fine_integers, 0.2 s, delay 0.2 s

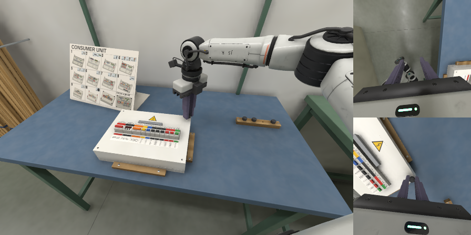R 569 -211 85, 0 0 -100, 39 -92 0, 18. L 360 353 163, 0 0 -100, 92 -38 0, 55. Base. Camera 150 -25 473, 71 -23 -67, -30 -95 0
56887,-21051,8513,-30784,-6214,-47,1846,35996,35268,16265,-26121,-17442,-8,5513,0,0,0

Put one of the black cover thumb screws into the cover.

56794,-21053,8408,-30452,7777,-54,0,36016,35265,16296,-26121,-17446,-11,5513,18,-6,-1
